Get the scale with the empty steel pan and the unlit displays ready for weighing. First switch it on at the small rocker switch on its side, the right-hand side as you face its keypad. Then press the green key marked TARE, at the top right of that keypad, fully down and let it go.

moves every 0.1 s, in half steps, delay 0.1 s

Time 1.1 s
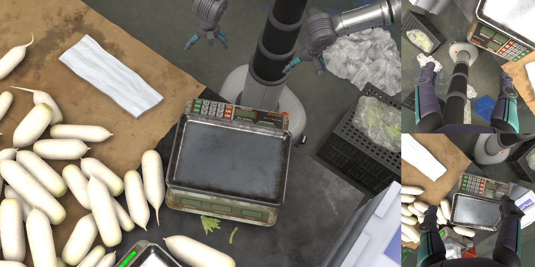C568 R510779423500600500599500515083t500450596i508549597m492549597e524688447 L574789414500600500401500484083t500550596i508451597m492451597e624726428

hold
Rt500505502i500498501m500498501
Rt500521507i500487505m500487505
Rt500543506i500472507m500472507
Rt500560495i500464505m500464505
Rt500559483i500467502m500467502
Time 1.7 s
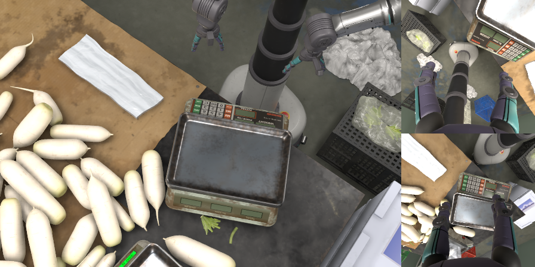C568 R510779423500600500599500515046t500477603i508534602m492534602e524688447 L574789414500600500401500484083t500550596i508451597m492451597e624726428

hold
Rt500516491i500493499m500493499
Rt500505497i500494499m500494499
Rt500502498i500490494m500490494
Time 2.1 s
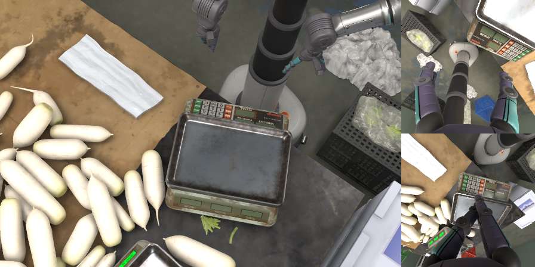C568 R510779423500600500599500515000t500513595i508515604m492515604e524688447 L574789414500600500401500484083t500550596i508451597m492451597e624726428

Rt500496500i500490481m500490481
Rt500492500i500492471m500492471
Rt500489501i500498473m500498473
Rt500489502i500503482m500503482
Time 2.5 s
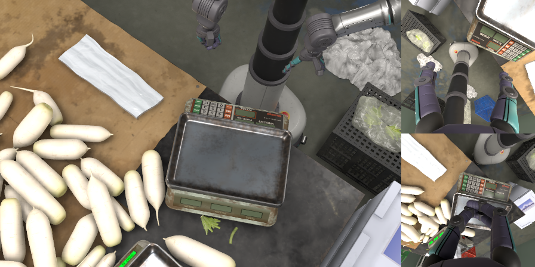C568 R510779423500600500599500515000t500512594i508504590m492504590e524688447 L574789414500600500401500484083t500550596i508451597m492451597e624726428

Rt500486506i500501490m500501490
Rt500486507i500500493m500500493
Rt500493503i500501497m500501497
R495506494497496505500i500501497m500501497
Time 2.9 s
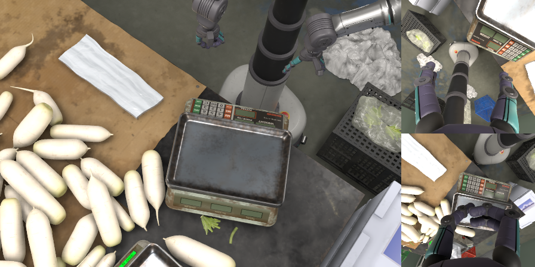C568 R510779423500600500599500515000t500503595i508507574m492507574e524688447 L574789414500600500401500484083t500550596i508451597m492451597e624726428

R487516481490490510500t500498501
R479528468485484514500t500499501i500500499m500500499
R471536461481480516500
R469538457477478516500
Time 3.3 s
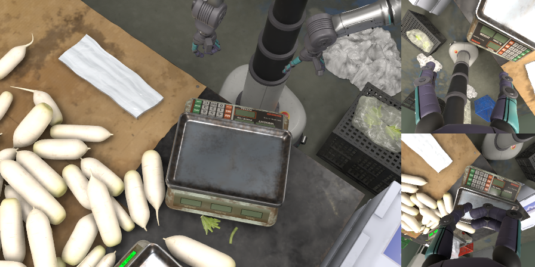C568 R507782419494600493597508522000t500500596i508508572m492508572e522690443 L574789414500600500401500484083t500550596i508451597m492451597e624726428

R472540456474478513500
R474542457472478512500
R474542457471476509500
R477542460472476505500
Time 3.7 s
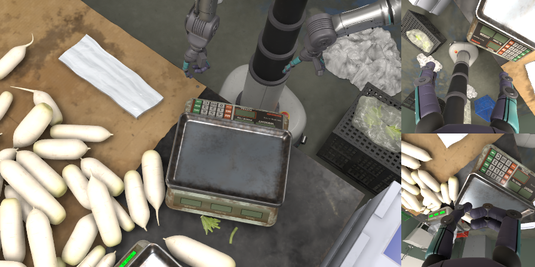C568 R500793408486594470590525536000t500500597i508508572m492508572e514697435 L574789414500600500401500484083t500550596i508451597m492451597e624726428

R479542461473476500500
R479542463474474499500
R480542466472472498500
R480544469475472494500e428568513
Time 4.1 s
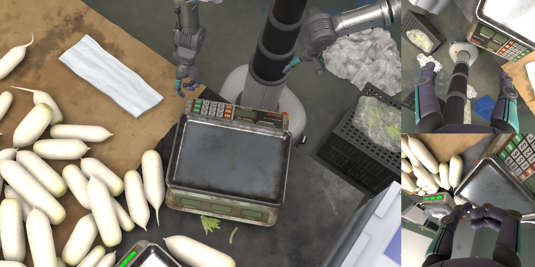C568 R495802399493586450582534547000t500500597i508508572m492508572e498709432 L574789414500600500401500484083t500550596i508451597m492451597e624726428

R482544473477472491500e437570517
R484544477480472491500
R485544480481470489500
R485538487485472490500
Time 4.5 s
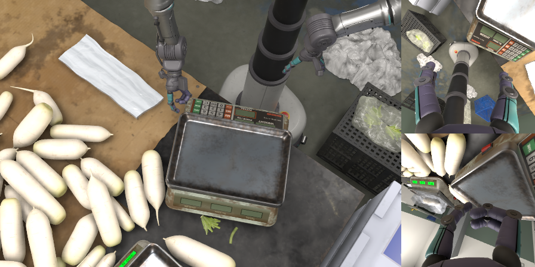C568 R492812393511576436573538557000t500500597i508508572m492508572e483724436 L574789414500600500401500484083t500550596i508451597m492451597e624726428

R492530494491478491500
R501524496496482492500e465578568 Le500498500
R482520495494488498500e485550539
R471520497494488498500e510506475 Le500500500
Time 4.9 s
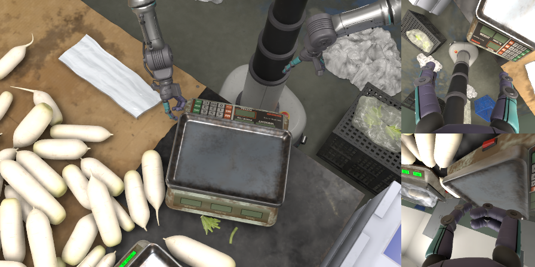C568 R491818391526571435566537566000t500500597i508508572m492508572e472742451 L574789414500600500401500484083t500550596i508451597m492451597e624726428

R483530496497476490500e535494422 Le500498500
R488540499500466486500e546518413 Le500496500
R483544503506464485500e547546433
R480542508508466486500
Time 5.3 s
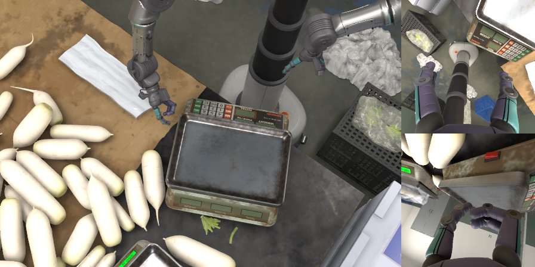C568 R485825390542567439554535576000t500500597i508508572m492508572e478745439 L574789414500600500401500484083t500550596i508451597m492451597e624726428

R481534509511472488500
R487526508510480492500
R494514505505490496500
hold
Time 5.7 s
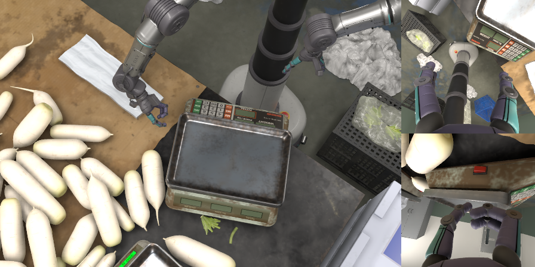C568 R482832392558567454541525588000t500500597i508508572m492508572e485759433 L574789414500600500401500484083t500550596i508451597m492451597e624726428

hold
hold
R497498500500500500500
R499500502
R500510500e500510500 L500510500e501514498
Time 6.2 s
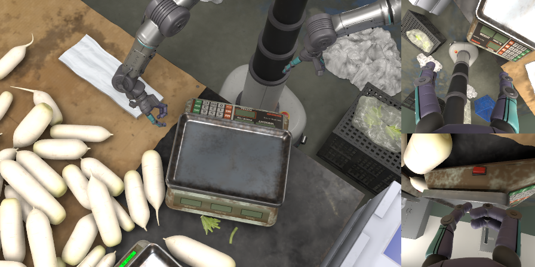C568 R482832392558567454541525588000t500500597i508508572m492508572e486761433 L574789414500600500401500484083t500550596i508451597m492451597e624726428

R500526500e500526500 L502526501e503530500
R500542500e502544501 L502540501e500540500
R500550500e503556502 L499550502e498544499
R500546500e504550501 L499546502e498544499
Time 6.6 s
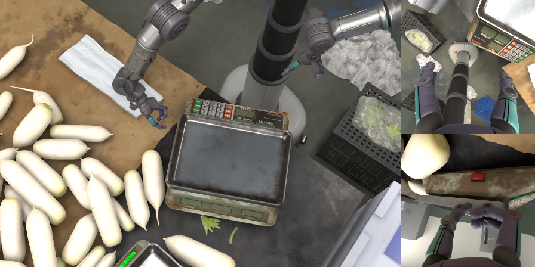C568 R482838392558567454541524588000t500500597i508508572m492508572e486766433 L574794414500600500401500484083t500550596i508451597m492451597e624731428

R500540500e501542498 L500540500e500540500
R500540500e500540500 L500540500e500540500
R500534500e496532499 L500534500e502538501
R500518500e494514498 L500518500e503526502
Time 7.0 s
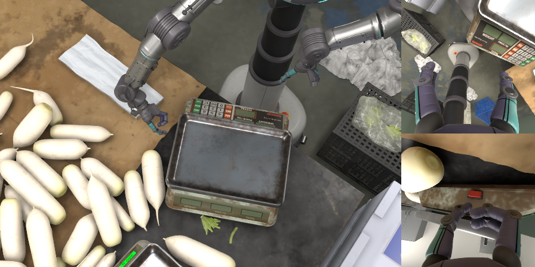C568 R482848392558567454541524588000t500500597i508508572m492508572e486777433 L574804414500600500401500484083t500550596i508451597m492451597e624741427

hold
hold
hold
hold
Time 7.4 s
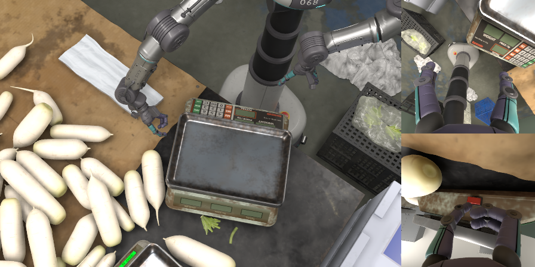C568 R482850392558567454541524588000t500500597i508508572m492508572e485778433 L574806414500600500401500484083t500550596i508451597m492451597e624744428

R501502498
R509512491
R519520484
R521518483
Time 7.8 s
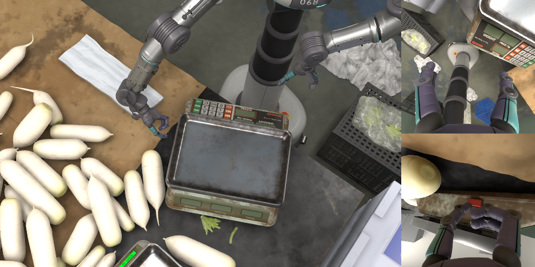C568 R483852391558567454541525588000t500500597i508508572m492508572e486780433 L574806414500600500401500484083t500550596i508451597m492451597e624744428

R521510488
R517504493
R514502498
R513500499
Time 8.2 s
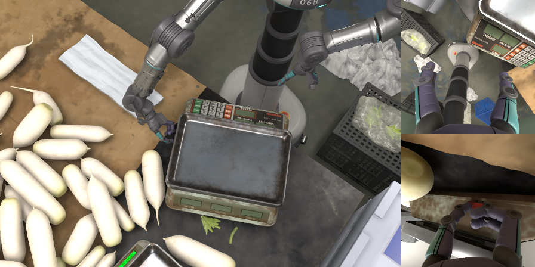C568 R487854388558567454541524588000t500500597i508508572m492508572e489782431 L574806414500600500401500484083t500550596i508451597m492451597e624744428

R513500499
R516500499
R516500499t500501499
Rt500502499
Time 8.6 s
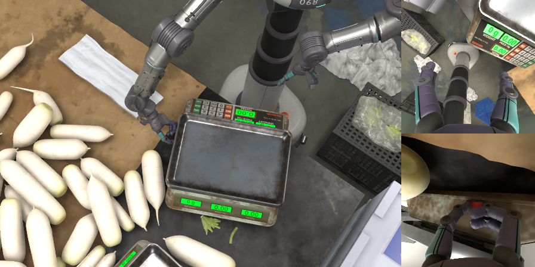C568 R489854388557567454541525588000t500498597i508508572m492508572e489781431 L574806414500600500401500484083t500550596i508451597m492451597e624744428

R508498499t500503499
R500498500
R488498504t500504499
R475492514t500504498
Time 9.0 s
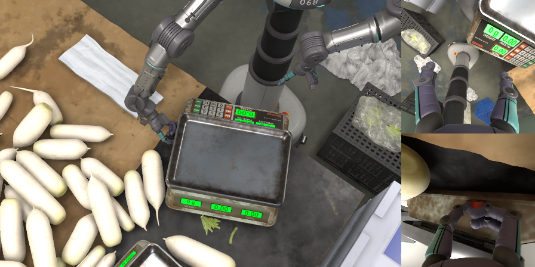C568 R488854388558567454541525588000t500499597i508508572m492508572e489781431 L574807414500600500401500484083t500550596i508451597m492451597e624744428

R471486524t500501499
R480484522t500499500
R490486515 L502500501
R497492508
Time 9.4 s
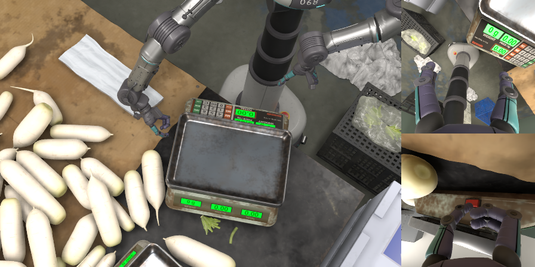C568 R483851392558567454541525588000t500501595i508508572m492508572e486779433 L574807414500600500401500485083t500550596i508451597m492451597e624744428

hold
hold
R492494519497510500500
R487488540494520501500 L500500500
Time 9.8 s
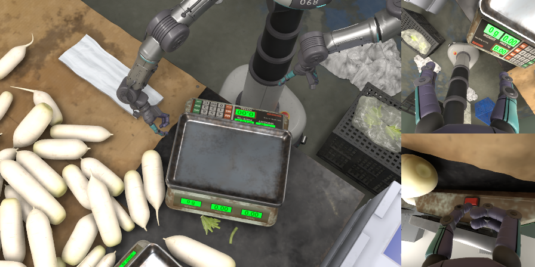C568 R483851393558567453542525587000t500500596i508508572m492508572e486778433 L574807414500600500401500484083t500550596i508451597m492451597e624744428

R494478557493524503500
R505470562493526503500e442440572
R521470554494524501500e451450578
R533474540496518499500e471464558 Le502498501
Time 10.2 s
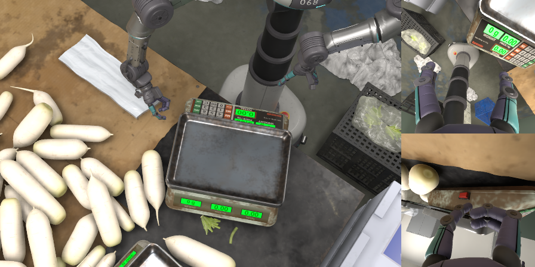C568 R482846405546565440557530577000t500500596i508508572m492508572e476766443 L574807414500600500401500484083t500550596i508451597m492451597e624744428

R540474530496516499500e487468530 Le500502500
R552474524493522500500e495472514 Le500502500
R563476518492526501500
R571490506493528503500
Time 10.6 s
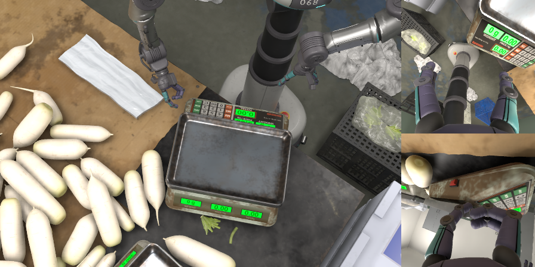C568 R492840411536562431568533565000t500500596i508508572m492508572e472759451 L574807414500600500401500484083t500550596i508451597m492451597e624744428

R569504495495528504500
R546510491496520502500
R519510491496512502500
R506512492496510502500e502534521
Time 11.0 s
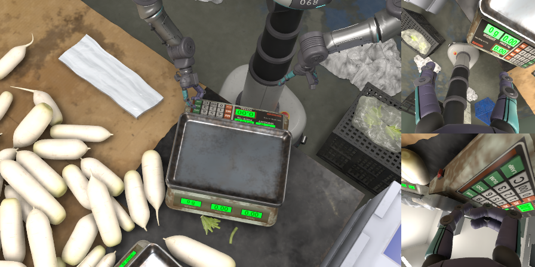C568 R504841410523560423578536551000t500500596i508508572m492508572e470767460 L574807414500600500401500484083t500550596i508451597m492451597e624744428

R506512492497510500500e504522498
R503512492e505516493
R499512494e502510497
R498510496
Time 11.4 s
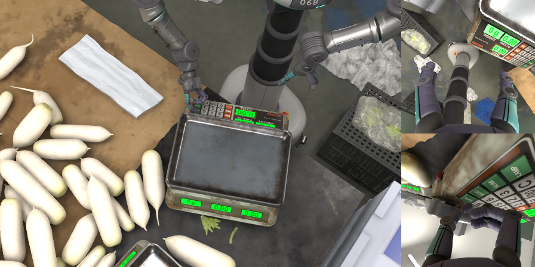C568 R505844409518559421581537546000t500500596i508508572m492508572e470773462 L574807414500600500401500484083t500550596i508451597m492451597e624744428

R499508494
R501506496
R500506497
R500506497t500499501
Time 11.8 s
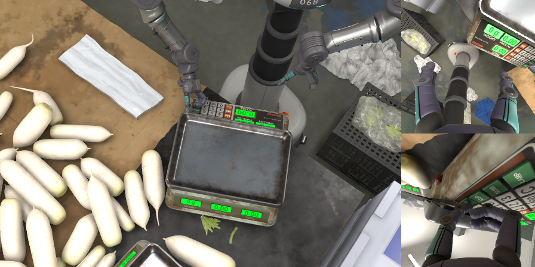C568 R504845408518559421580537546000t500501595i508508572m492508572e471775462 L574807414500600500401500484083t500550596i508451597m492451597e624744428

R498504499
R500496503
R499482509
R494458515t500499502
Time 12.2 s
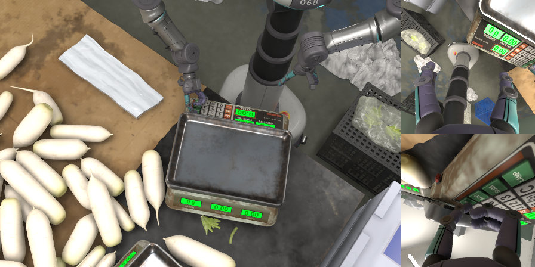C568 R505845408518559421580537547000t500501596i508508572m492508572e471775462 L574807414500600500401500484083t500550596i508451597m492451597e624744428

R487438522t500500501
R473424525t500501500e511384442
R461418521e531376431
R459424517500500500500t500500499e543392442
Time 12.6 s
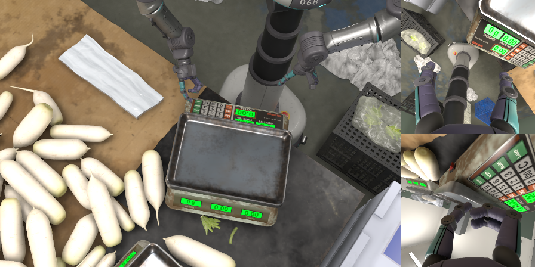C568 R500830413518559422580537547000t500500597i508508572m492508572e471757455 L574807414500600500401500484083t500550596i508451597m492451597e624744428

R458436512e541416463
R474462506
hold
hold
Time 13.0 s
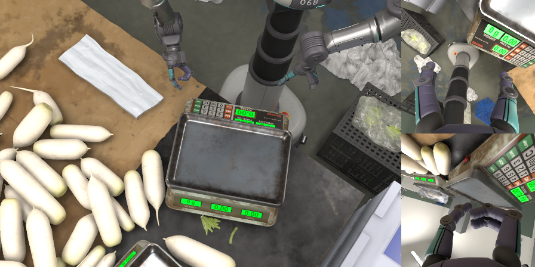C568 R493819415518559421581537546000t500500596i508508572m492508572e478739446 L574807414500600500401500484083t500550596i508451597m492451597e624744428

hold
Rt500497501i500501503m500501503
Rt500484504i500507515m500507515
Rt500466505i500524525m500524525
Rt500457500i500535522m500535522
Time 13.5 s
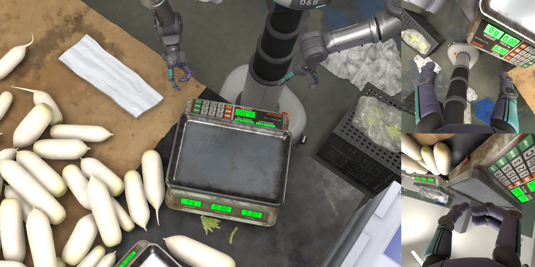C568 R493820415518559421581537546007t500492599i508511581m492511581e478739446 L574807414500600500401500484083t500550596i508451597m492451597e624744428

Rt500464496i500532511m500532511
hold
Ri500510498m500510498
hold
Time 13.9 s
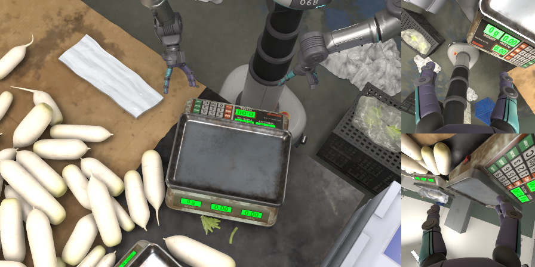C568 R493820415518559421581537546079t500453598i508544598m492544598e478739446 L574807414500600500401500484083t500550596i508451597m492451597e624744428

hold
Ri500502500m500502500
hold
hold
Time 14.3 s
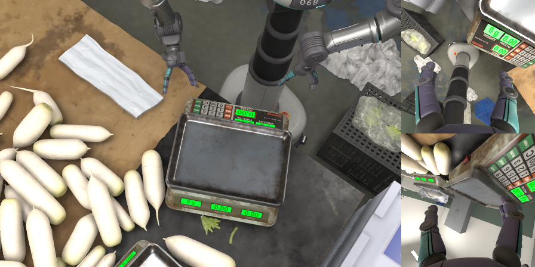C568 R493820415518559421581537546083t500450596i508549596m492549596e478739446 L574807414500600500401500484083t500550596i508451597m492451597e624744428

hold
hold
hold
hold
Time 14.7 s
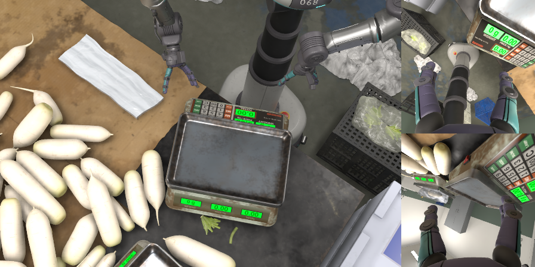C568 R493820415518559421581537546083t500450596i508549597m492549597e478739446 L574807414500600500401500484083t500550596i508451597m492451597e624744428

hold
hold
hold
hold
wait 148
done
